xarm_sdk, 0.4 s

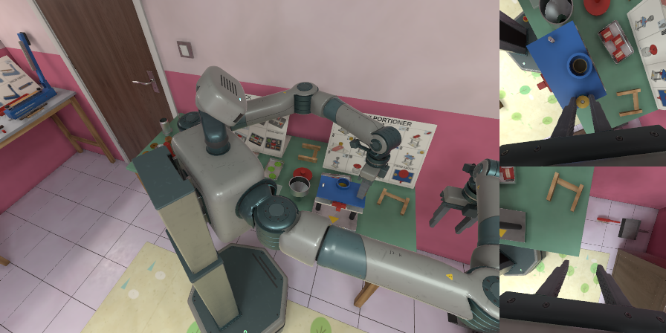R 610 -469 197, 0 0 -100, 57 -82 0, 63. L 510 -217 197, 0 0 -100, 95 30 0, 28. Base. Camera -127 -495 987, 34 60 -73, 83 -56 -7
right.set_servo_cartesian([609.7, -469.2, 197.1, -179.9, -0.1, 35.0])
right.set_gripper_position(421)
left.set_servo_cartesian([509.9, -217.5, 196.6, 179.7, -0.1, 107.3])
left.set_gripper_position(187)
base.move(0.0, 0.0, 0.0)

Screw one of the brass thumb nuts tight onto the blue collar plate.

right.set_servo_cartesian([609.6, -469.2, 197.2, -179.9, -0.1, 35.0])
left.set_servo_cartesian([509.4, -217.5, 195.3, 179.8, 0.0, 124.1])
left.set_gripper_position(260)
base.move(0.1, 0.1, 0.0)
